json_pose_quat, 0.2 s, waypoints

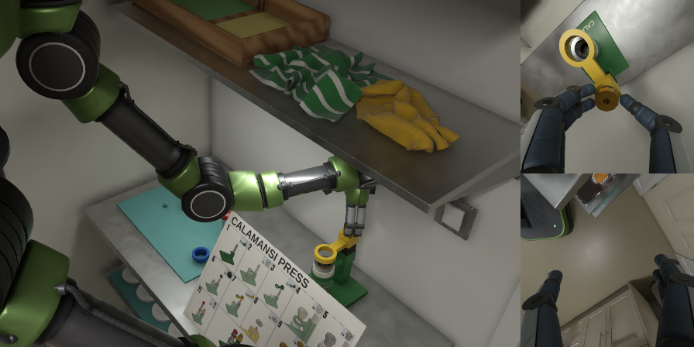R 601 -220 114, 0 0 -100, 100 0 0, 126, tips 0 -75 146, 12 74 147, -12 74 147. L 653 365 217, 0 -1 -100, 10 100 0, 34, tips 0 26 145, 12 -25 146, -12 -24 147. Base. Camera 330 -596 1088, 8 80 -59, 100 -7 4
{"right": {"position": [0.601, -0.220, 0.114], "rotation": [0.000, -0.707, -0.707, 0.001], "gripper": 0.126, "thumb": [0.000, -0.075, 0.146], "index": [0.012, 0.074, 0.147], "middle": [-0.012, 0.074, 0.147]}, "left": {"position": [0.653, 0.365, 0.217], "rotation": [0.001, 0.048, 0.999, -0.002], "gripper": 0.034, "thumb": [0.000, 0.026, 0.145], "index": [0.012, -0.025, 0.146], "middle": [-0.012, -0.024, 0.147]}, "base": [0.000, 0.000, 0.000]}

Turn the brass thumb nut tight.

{"right": {"rotation": [0.000, -0.707, -0.707, 0.002]}, "left": {"position": [0.653, 0.366, 0.218], "rotation": [-0.002, -0.238, 0.971, 0.001], "gripper": 0.030, "thumb": [0.000, 0.023, 0.146], "index": [0.012, -0.021, 0.146], "middle": [-0.012, -0.020, 0.147]}}
